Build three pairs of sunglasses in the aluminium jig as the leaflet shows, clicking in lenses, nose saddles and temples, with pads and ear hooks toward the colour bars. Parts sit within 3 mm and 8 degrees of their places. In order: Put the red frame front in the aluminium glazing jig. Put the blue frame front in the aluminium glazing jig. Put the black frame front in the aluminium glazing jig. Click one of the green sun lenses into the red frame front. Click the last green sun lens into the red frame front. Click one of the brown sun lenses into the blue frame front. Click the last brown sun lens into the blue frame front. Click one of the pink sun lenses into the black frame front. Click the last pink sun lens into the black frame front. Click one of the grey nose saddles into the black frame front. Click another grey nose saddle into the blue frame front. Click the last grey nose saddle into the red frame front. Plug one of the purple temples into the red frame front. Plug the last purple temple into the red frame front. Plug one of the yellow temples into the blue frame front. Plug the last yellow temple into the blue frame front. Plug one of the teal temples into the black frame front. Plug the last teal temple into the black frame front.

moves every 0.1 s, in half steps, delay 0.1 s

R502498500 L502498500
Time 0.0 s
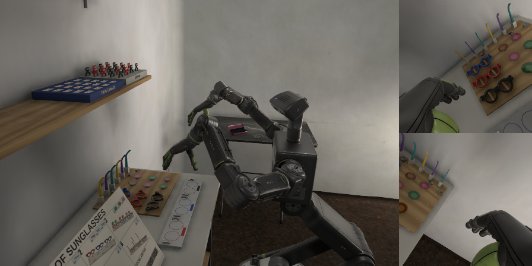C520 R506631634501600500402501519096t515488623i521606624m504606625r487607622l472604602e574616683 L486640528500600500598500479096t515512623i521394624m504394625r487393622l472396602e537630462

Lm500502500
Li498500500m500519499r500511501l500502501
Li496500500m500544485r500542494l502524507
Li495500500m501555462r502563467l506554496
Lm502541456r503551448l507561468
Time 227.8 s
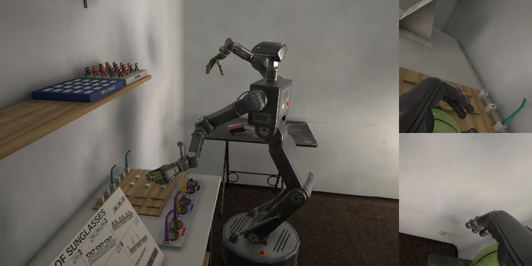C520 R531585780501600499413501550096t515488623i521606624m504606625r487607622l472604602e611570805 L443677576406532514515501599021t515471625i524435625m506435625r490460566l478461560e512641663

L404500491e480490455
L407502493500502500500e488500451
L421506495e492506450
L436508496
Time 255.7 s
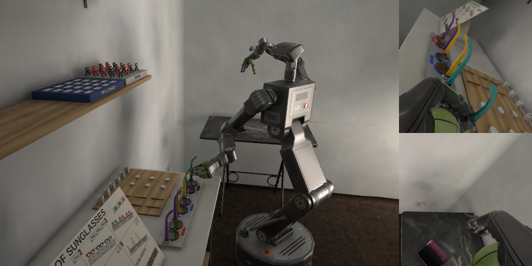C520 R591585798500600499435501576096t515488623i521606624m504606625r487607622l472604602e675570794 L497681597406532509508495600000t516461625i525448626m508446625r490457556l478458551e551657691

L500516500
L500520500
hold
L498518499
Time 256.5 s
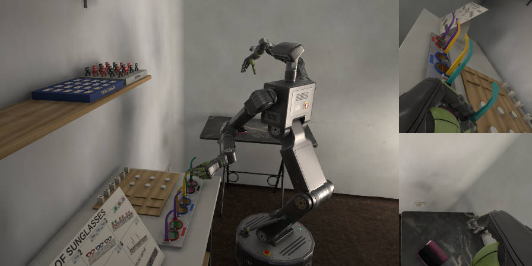C520 R592585798500600499435501576096t515488623i521606624m504606625r487607622l472604602e675570794 L497682597405531509508496600000t517460625i525447626m508446625r490457556l478458551e551658690

L501508498
L501500498t502468484i494517492m497514492
L501498498t501488496i498506498m499505498
L501500498503500499500t501501500i500499500m501499500
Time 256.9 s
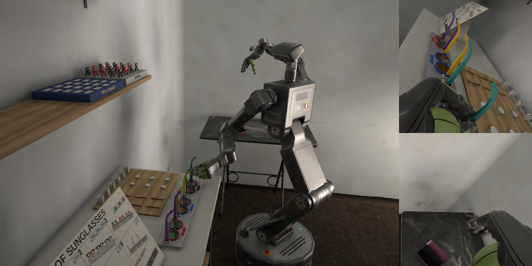C520 R591585798500600499435501576096t515488623i521606624m504606625r487607622l472604602e675570794 L497681597406532509508496600000t516461625i526448626m507446625r490457556l478458551e550658691

Lt501503500i499496500m503497500
Lt500504499i500494500m501495499
Lt499506499i499490499m500492499r500502504l500502504
Li499493499m499495500l500501503
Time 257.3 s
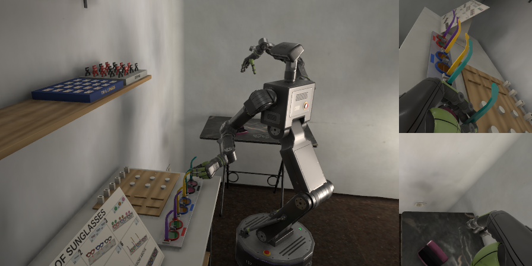C520 R591585798500600499435501576096t515488623i521606624m504606625r487607622l472604602e675570794 L497681597406532509508494600006t517464625i525444626m508443625r490457556l478458551e550657691

Lt498502500i499497500m499499501r500502507l501502506
L505498498i499501500l501501503
L514494497t499499500r500500504l500500503e498498499
L522490498r500500502l500500502e494494500
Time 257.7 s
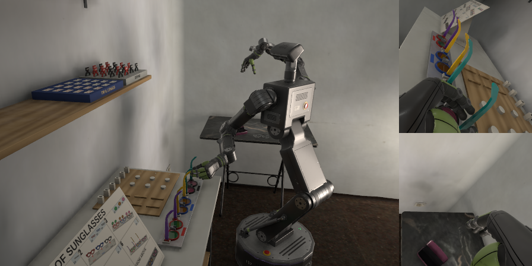C520 R591585798500600499435501576096t515488623i521606624m504606625r487607622l472604602e675570794 L497681597406532509508495600015t515468624i524438626m507438625r490460562l479461556e550657691

L525488496r500500502e490494498
L525490496r500500502l501501502e491496497
L516494497e494498498
Lm499500500
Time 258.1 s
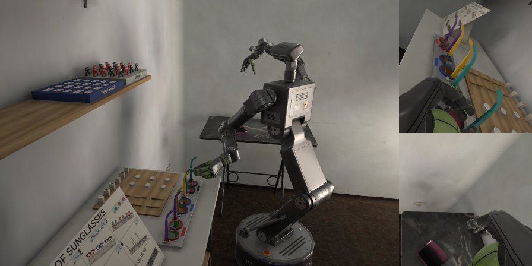C520 R591585798500600499435501576096t515488623i521606624m504606625r487607622l472604602e675570794 L502680596406532509508495600014t515468624i524439626m507439625r490460565l479461558e548656690

hold
hold
L507486486t500512500i500488500m500488500
L514468469t500523500i500477500m500477500
L519450454
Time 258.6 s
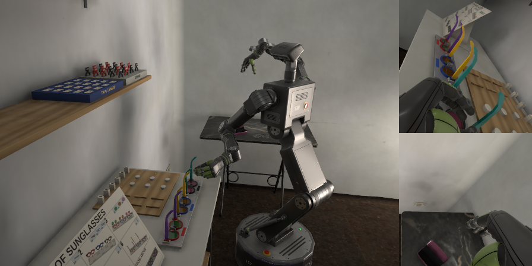C520 R591585798500600499435501576096t515488623i521606624m504606625r487607622l472604602e675570794 L503678595406532509508494600018t515470624i524437626m506437626r490459566l479461559e548657689

L523436443e474516439
L522428440e471514429
L516428444e474512426
L510434455e478508434
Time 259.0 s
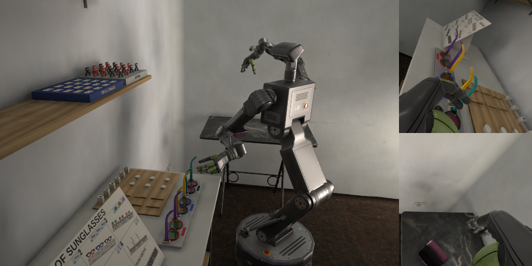C520 R591585797500600499435501576096t515488623i521606624m504606625r487607622l472604602e675570794 L507665584406532509508494600059t515490624i524416626m506416626r490459566l479461559e543660677

L509444465e480502446
L507460475
L504474484
L503486492
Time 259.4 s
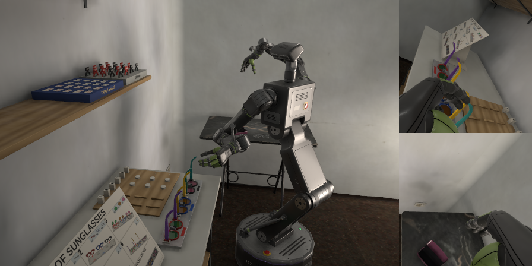C520 R591585798500600499435501576096t515488623i521606624m504606625r487607622l472604602e675570794 L509654576406532509508494600060t515491624i524416626m506416626r490459566l479461559e539661664

hold
hold
L508482490
L516464480
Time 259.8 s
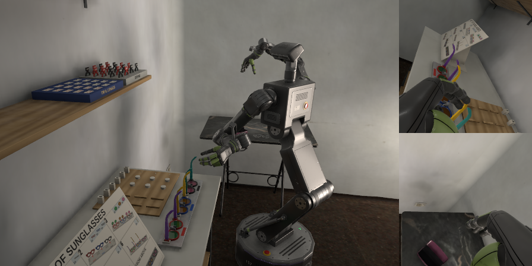C520 R591585798500600499435501576096t515488623i521606624m504606625r487607622l472604602e675570794 L509652575406532509508494600060t515491624i524416626m506416626r490459566l479461559e538661663

L525444467
L530434460
L527436463
L522446470
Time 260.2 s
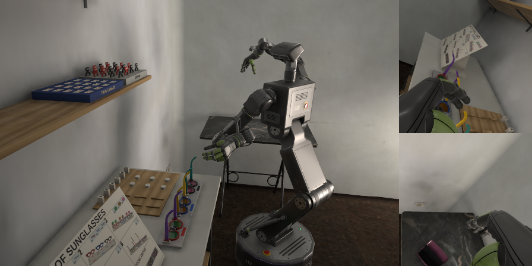C520 R591585797500600499435501576096t515488623i521606624m504606625r487607622l472604602e675570794 L513641569406532509508494600060t515491624i524416626m506416626r490459566l479461559e536661649

L517460478
L511474487
L507486494
hold
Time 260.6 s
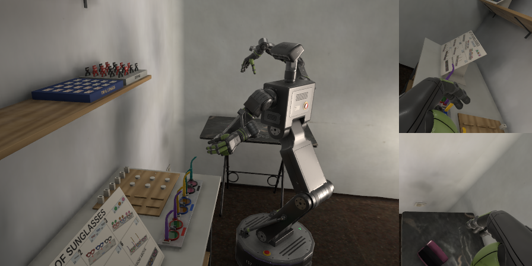C520 R591585797500600499435501576096t515488623i521606624m504606625r487607622l472604602e675570794 L517632563406532509508494600060t515491624i524416626m506416626r490459566l479461559e535659638

hold
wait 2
L504500501
hold
hold
